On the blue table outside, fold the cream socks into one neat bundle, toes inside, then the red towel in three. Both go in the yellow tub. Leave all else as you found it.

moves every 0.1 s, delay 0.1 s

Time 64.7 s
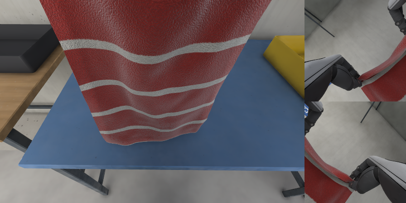C550 R527466291500565576500424565002t513535624i522550626m504552626e593477255 L475465291500565576500576435001t513466625i519451625m504449626e409478258 E500550

hold
hold
hold
hold
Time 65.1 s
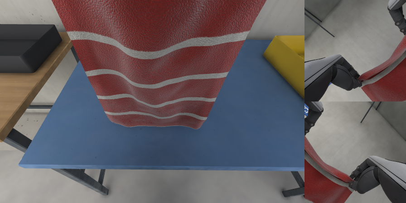C550 R527466291500565576500424565002t514535624i522550626m504552626e593477255 L475465291500565576500576435001t513466625i519451625m504449626e409478258 E500550

hold
hold
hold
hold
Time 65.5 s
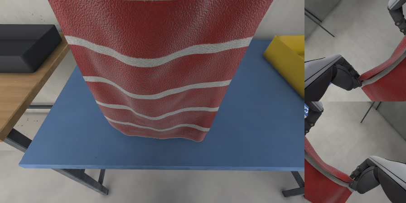C550 R527466291500565576500424565002t514535624i522550626m504552626e593477255 L475465291500565576500576435001t513466625i519451625m504449626e409478258 E500550

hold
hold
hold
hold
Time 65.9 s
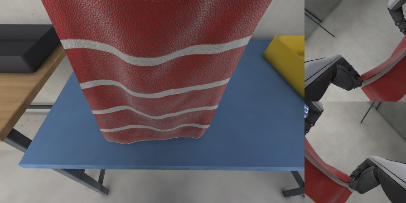C550 R527466291500565576500424565002t514535624i522550626m504552626e593477255 L475465291500565576500576435001t513466625i519451625m504449626e409478258 E500550

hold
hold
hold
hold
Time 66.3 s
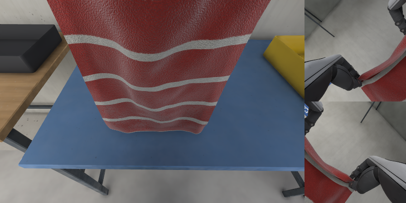C550 R527466291500565576500424565002t514535624i522550626m504552626e593477255 L475465291500565576500576435001t513466625i519451625m504449626e409478258 E500550

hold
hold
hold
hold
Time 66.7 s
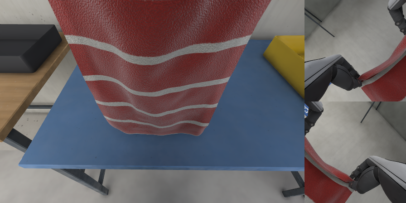C550 R527466291500565576500424565002t513535624i522550626m504552626e593477255 L475465291500565576500576435001t513466625i519451625m504449626e409478258 E500550

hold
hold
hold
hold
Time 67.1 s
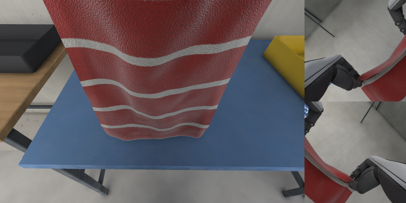C550 R527466291500565576500424565002t514535624i522550626m504552626e593477255 L475465291500565576500576435001t513466625i519451625m504449626e409478258 E500550

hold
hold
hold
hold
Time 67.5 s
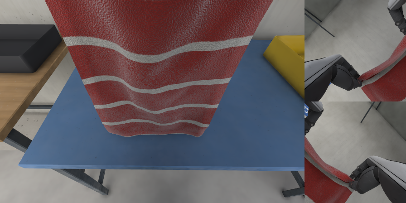C550 R527466291500565576500424565002t513535624i522550626m504552626e593477255 L475465291500565576500576435001t513466625i519451625m504449626e409478258 E500550

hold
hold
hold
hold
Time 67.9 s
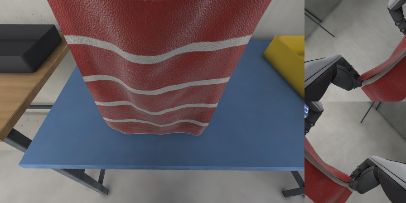C550 R527466291500565576500424565002t513535624i522550626m504552626e593477255 L475465291500565576500576435001t513466625i519451625m504449626e409478258 E500550

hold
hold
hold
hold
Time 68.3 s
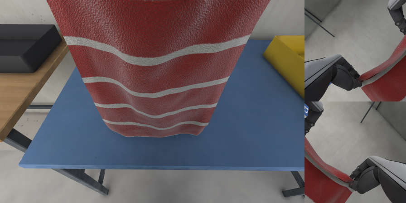C550 R527466291500565576500424565002t513535624i522550626m504552626e593477255 L475465291500565576500576435001t513466625i519451625m504449626e409478258 E500550

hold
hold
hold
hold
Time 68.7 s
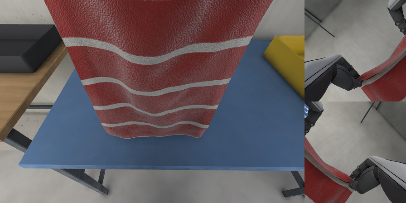C550 R527466291500565576500424565002t513535624i522550626m504552626e593477255 L475465291500565576500576435001t513466625i519451625m504449626e409478258 E500550

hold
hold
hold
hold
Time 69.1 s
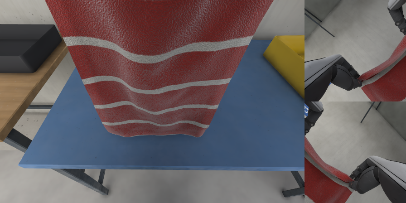C550 R527466291500565576500424565002t513535624i522550626m504552626e593477255 L475465291500565576500576435001t513466625i519451625m504449626e409478258 E500550

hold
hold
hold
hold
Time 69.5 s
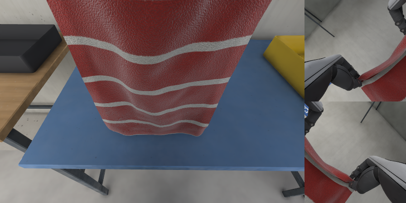C550 R527466291500565576500424565002t513535624i522550626m504552626e593477255 L475465291500565576500576435001t513466625i519451625m504449626e409478258 E500550

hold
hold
R500509512502500500500 L500509512502500500500
R500518526503500500500 L500518525504500500500
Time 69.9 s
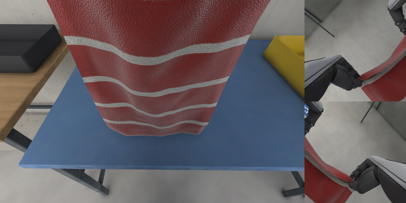C550 R527466291500565576500424565002t514535624i522550626m504552626e593477255 L475465291500565576500576435001t513466625i519451625m504449626e409478258 E500550

R501525537504500500500 L500526537504500500500
R501527540505500500500 L500529540504500500500e489519518
R500530540505499500500 L500530540504500500500e490520518
R500531540 L500531540503500500500e491521519
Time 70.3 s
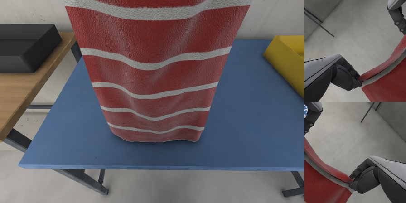C550 R527475305500560580500420560002t513535624i522550626m504552626e597483262 L475475305500561579500579439001t513466625i519451625m504449626e406484265 E500550

R500533540499500500500 L500533540500501500500e493521518
R501534538497500500500 L500534538497501500500
R500534537496500500500 L500535537496500500500
R500534537496500500500 L500535537496500500500
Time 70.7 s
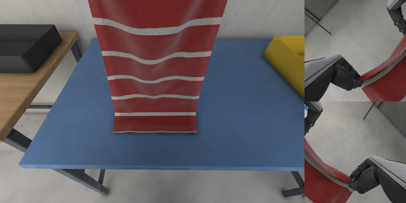C550 R527491323500561579500421561002t513535624i522550626m504552626e600494273 L475491324501561579499579439001t513466625i519451625m504449626e403496275 E500550

R500535538495500500500 L500535537495500500500
R500535537495500500500 L500535537495500500500e499519513
R501535537496500500500 L500535537496500500500e501518512
R501535537496500500500 L500535537496500500500e502520513
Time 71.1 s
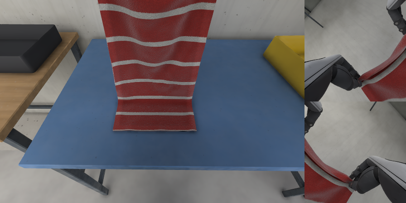C550 R527506339500566575500425566002t513535624i522550626m504552626e600503280 L476506339500567575499575433001t513466625i519451625m504449626e402504281 E500550

R500535537496500500500 L500535537496500500500e503520513
R500535537496500500500 L500535537496500500500e504521513
R500535537496500500500 L500535536496500500500e504519512
R500536537496500500500e498512508 L500536536496501500500e506519511
